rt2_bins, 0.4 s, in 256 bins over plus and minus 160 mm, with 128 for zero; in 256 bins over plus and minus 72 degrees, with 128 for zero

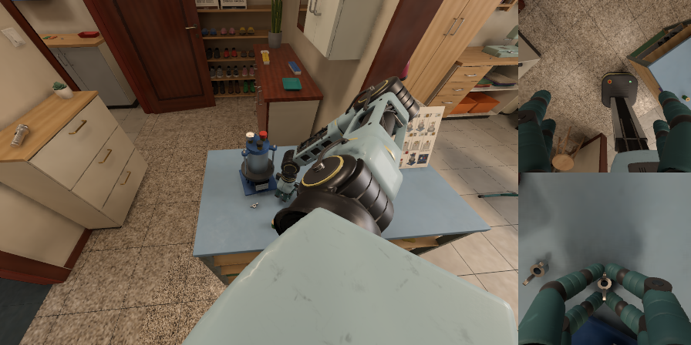R 234 -487 22, 0 0 -100, 6 100 0, 0, tips 18 -7 131, 19 8 131, -19 7 130, -19 -8 130. L 440 181 560, 0 0 -100, 0 -100 0, 112, tips 19 66 131, 19 -66 131, -19 -66 131, -19 66 131. Base. Head -57 50. Camera 95 -66 696, 35 -54 -77, -83 -55 0

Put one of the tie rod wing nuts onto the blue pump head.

0 130 128 181 128 128 137 255 128 128 128 128 128 128 128 128 128 128 128 128 128 128 128 128 128 128 0 128 128 128 128 128 128 128 128 128 128 128 128 128 128 128 128 128
